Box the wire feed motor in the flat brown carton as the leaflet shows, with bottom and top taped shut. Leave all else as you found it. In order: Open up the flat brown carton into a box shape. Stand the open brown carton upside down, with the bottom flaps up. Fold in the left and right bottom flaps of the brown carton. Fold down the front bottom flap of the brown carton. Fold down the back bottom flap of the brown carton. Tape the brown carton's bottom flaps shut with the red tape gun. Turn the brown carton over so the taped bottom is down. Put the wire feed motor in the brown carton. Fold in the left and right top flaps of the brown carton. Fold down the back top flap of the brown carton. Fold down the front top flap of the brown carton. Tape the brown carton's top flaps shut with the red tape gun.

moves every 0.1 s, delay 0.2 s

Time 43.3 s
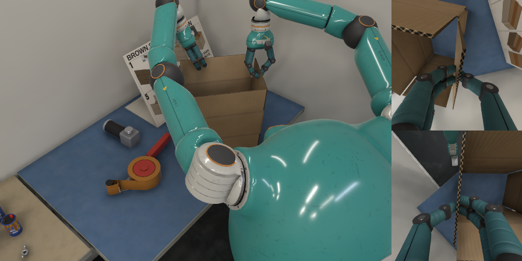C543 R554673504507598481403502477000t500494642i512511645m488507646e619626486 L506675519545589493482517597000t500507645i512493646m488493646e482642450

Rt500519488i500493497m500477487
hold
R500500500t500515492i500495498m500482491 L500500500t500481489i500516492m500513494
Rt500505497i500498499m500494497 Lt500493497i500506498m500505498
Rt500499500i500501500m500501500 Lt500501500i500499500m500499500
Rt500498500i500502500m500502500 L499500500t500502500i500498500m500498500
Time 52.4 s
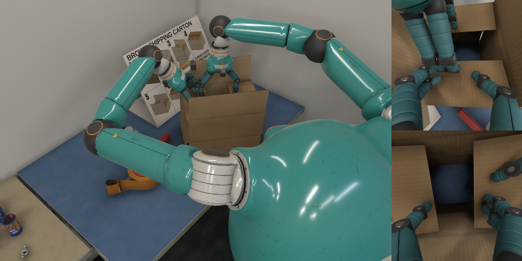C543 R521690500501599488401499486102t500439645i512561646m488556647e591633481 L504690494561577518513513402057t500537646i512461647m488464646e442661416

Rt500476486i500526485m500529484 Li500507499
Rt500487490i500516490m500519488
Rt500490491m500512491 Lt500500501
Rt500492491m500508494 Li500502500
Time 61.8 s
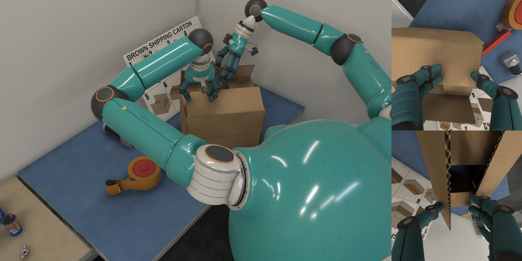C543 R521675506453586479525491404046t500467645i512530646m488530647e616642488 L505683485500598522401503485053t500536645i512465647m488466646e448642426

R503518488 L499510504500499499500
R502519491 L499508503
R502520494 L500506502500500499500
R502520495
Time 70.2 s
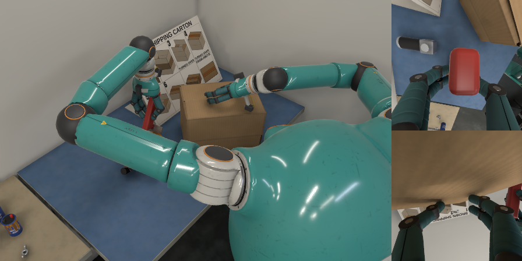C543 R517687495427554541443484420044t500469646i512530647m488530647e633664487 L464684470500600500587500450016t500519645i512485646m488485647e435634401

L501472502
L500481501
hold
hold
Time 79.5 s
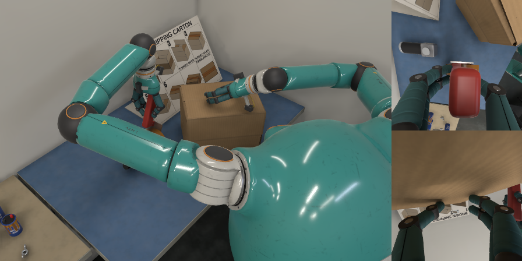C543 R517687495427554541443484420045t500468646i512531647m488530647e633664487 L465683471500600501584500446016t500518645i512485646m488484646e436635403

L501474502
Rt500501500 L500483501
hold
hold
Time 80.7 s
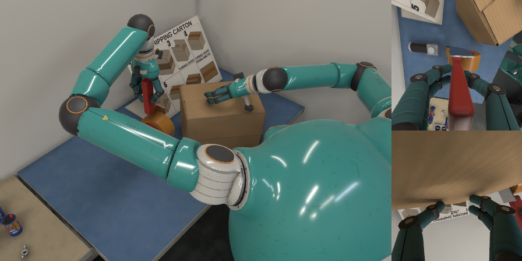C543 R517687495427554541443484420045t500469645i512531646m488530647e632664487 L466674472500600500584500446016t500518645i512484647m488484646e437632405

Rt500501500
Ri500497500 L498490499t500478490i500518493m500515494
L495474499t500474486i500521490m500518492
L493462499500496497500t500473485i500522490m500520491e504484500
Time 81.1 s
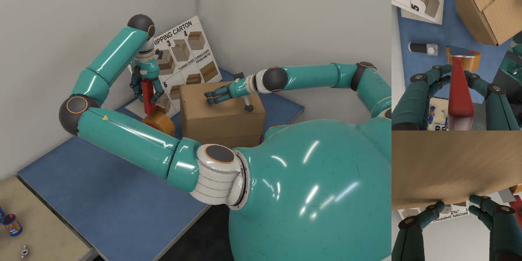C543 R517687495427554541443484420045t500468645i512531646m488530647e632664487 L465672472500600500584500446016t500518645i512484647m488484646e437632405

L493458499500490493500e504479497
L494458501500485490500t500473486e505478497
L496460503499483489500e506480499
L500459507498482488500e509480505
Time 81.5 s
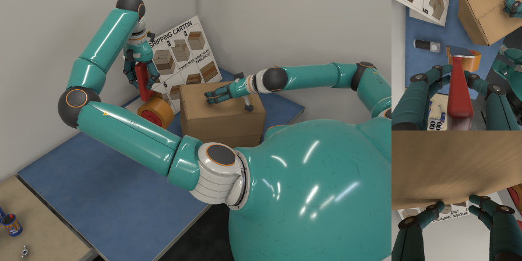C543 R517687495427554541443484420045t500468645i512531646m488530647e632664487 L463655472508600501590493458015t500517645i512484647m488484646e439624404

Rt500502500i500497501 L504462511497481487500e511484511
L508463515497481487500e514482514
L512465518496481488500e518481517
Ri500498500 L514467519495481488500
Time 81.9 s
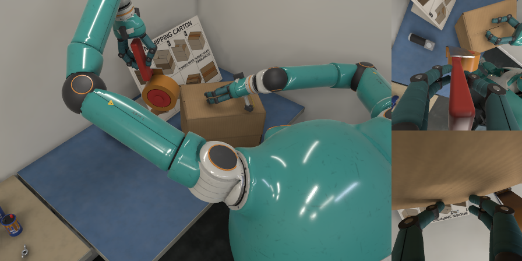C543 R517687495427554541443484420045t500468646i512530647m488530647e632664487 L465639476526597502596475485015t500517645i512484647m488484646e443615408

L515468520495482487500
L522475522496486488500
Ri500498499 L535484524498493492500
L544491526500499494500
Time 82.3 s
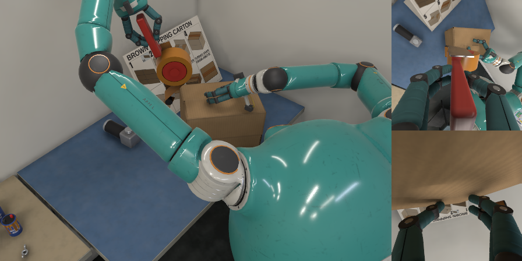C543 R517687495427554541443484420045t500468646i512530647m488530647e633664487 L473626485542591504590458511015t500517645i512485647m488484646e452610418

L546493527501500494500
Rt500502500i500498499 L545493526501500494500
L545493526502500494500
L547495523e526496518
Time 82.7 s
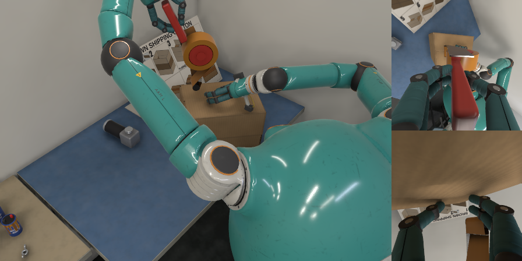C543 R517687495427554541443484420045t500468645i512531647m488530647e632664487 L492622496548587504587451513015t500518645i512485647m488485646e463609429

L549498517501500497500e522496514
L551501511500500499500e519497511
L552503507500500501500m500519493e519497509
Ri500498500 L552505506500500502500
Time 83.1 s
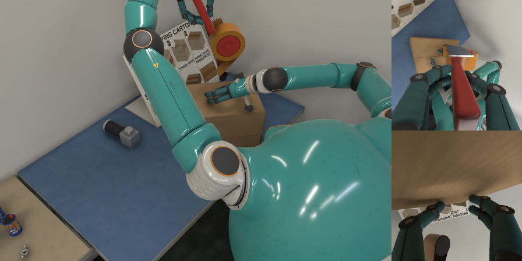C543 R517687495427554541443484420045t500469645i512531646m488530647e632664487 L514622504551586505585449512015t500518645i512485647m488485645e474607436

L552504505500500502500
L551506503500500503500
L548509501499500506500
L545510499499500508500
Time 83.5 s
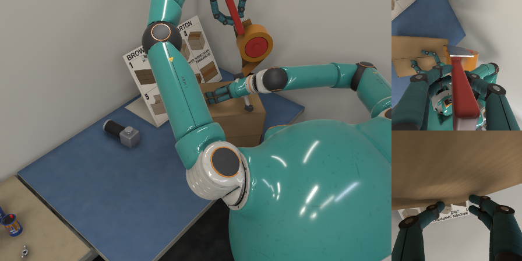C543 R517687495427554541443484420045t500469645i512531646m488530647e632664487 L537625506546589504588454512016t500518645i512485647m488485646e485606441

L544512498499500510500
Rt500501500 L543513498499499511500e542493505
L542513498499499511500e547495503
L533510498499500508500e539498502
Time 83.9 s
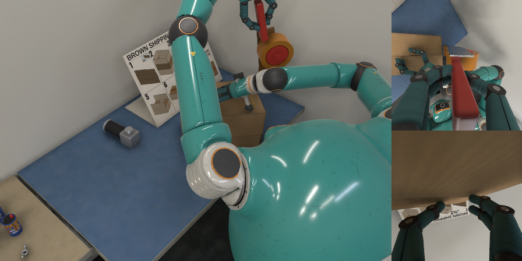C543 R517687495427554541443484420045t500469646i512531646m488530647e632664487 L556630505532595502594468513016t500518645i512485647m488485646e502604444

L516504499
hold
hold
hold
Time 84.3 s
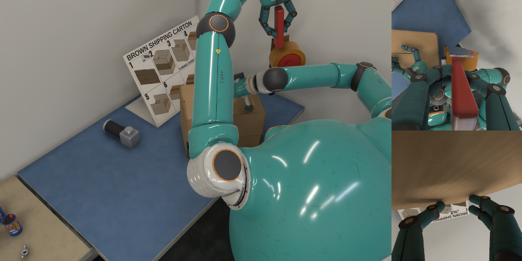C543 R517687495427554541443484420044t500469645i512531647m488530647e632664487 L565633504524597501596476514016t500518645i512485647m488485646e512603445

hold
L506513499499500504500
L513528498498500509500
Rt500501500 L517536498497500511500
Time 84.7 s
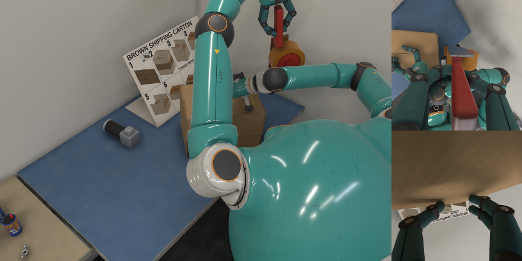C543 R517687495427554541443484420045t500468645i512530646m488530647e632664487 L565635504522597501597478514015t500518645i512485647m488485646e513604445

L514532498497500511500
L500522497498500510500
L486510496499500509500
Ri500498500 L475502496499500509500
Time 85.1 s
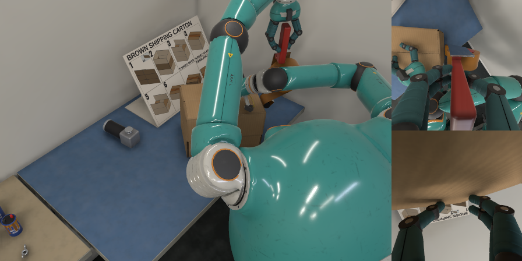C543 R517687495427554541443483420044t500469645i512531647m488530647e632664487 L570649503506600496599495514015t500518645i512485647m488485646e522609447

L472499496498500509500
L471497496498500509500i500523490m500521491
L473496497499500509500t500476488i500525489m500523490
L480490498e499491495
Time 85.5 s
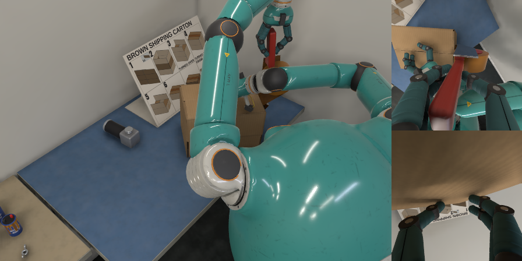C543 R517687495427554541443483420044t500469645i512530647m488530647e632664487 L559649501494600495599507514016t500517644i512484647m488484647e517608447

L489484498t500470486i500519492m500517492
Rt500499500 L495479498t500469485i500516492m500515492
L495481499
L492482499500500502500
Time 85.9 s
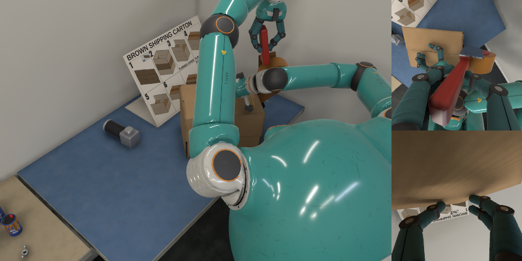C543 R517687495426554541443483420043t500470645i512531647m488530647e632664487 L555644500492600495599509514017t500521646i512487647m488487646e516604445

Rt500498501 L487483498500500499500
R500506501499501499500 L479487497501500493500
L471493496501500489500
Rt500497501 L467498496501500487500
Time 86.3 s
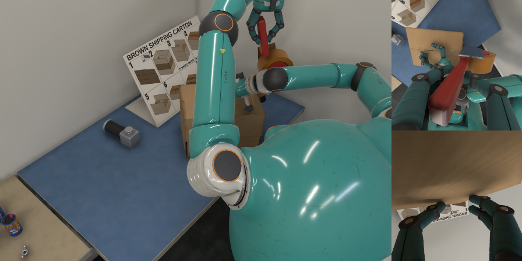C543 R517687495426554541443483420043t500470645i512531647m488530647e632664487 L551637500500600496599501514017t500521645i512487647m488486646e509602444

L468502496502500486500
L469505496502500486500e446509488
L468506495502500487500e451511486
L471506496501500490500t500470485i500519492m500518492e462511488
